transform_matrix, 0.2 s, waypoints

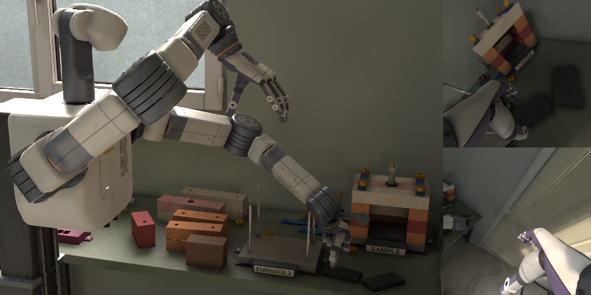R 449 26 544, 0 0 -100, 100 0 0, 96, tips 15 -12 123, 21 106 124, 4 106 125, -13 107 122, -28 104 102. L 614 379 55, 0 0 -100, -23 -97 0, 64, tips 15 -7 124, 24 -87 126, 6 -86 125, -10 -40 66, -21 -39 59. Base. Camera 730 -1313 896, -25 92 -30, 97 26 0
right matrix: 0.001 1.000 -0.001 0.449 1.000 -0.001 0.001 0.026 0.001 -0.001 -1.000 0.544; gripper: 0.096; thumb: 0.015 -0.012 0.123; index: 0.021 0.106 0.124; middle: 0.004 0.106 0.125; ring: -0.013 0.107 0.122; little: -0.028 0.104 0.102
left matrix: 0.973 -0.229 0.000 0.614 -0.229 -0.973 0.002 0.379 -0.001 -0.002 -1.000 0.055; gripper: 0.064; thumb: 0.015 -0.007 0.124; index: 0.024 -0.087 0.126; middle: 0.006 -0.086 0.125; ring: -0.010 -0.040 0.066; little: -0.021 -0.039 0.059
base: 0.000 0.000 0.000

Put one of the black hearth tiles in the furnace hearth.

left matrix: 0.973 -0.230 -0.001 0.615 -0.230 -0.973 0.002 0.380 -0.002 -0.002 -1.000 0.038; gripper: 0.065; middle: 0.006 -0.087 0.125; little: -0.021 -0.039 0.060
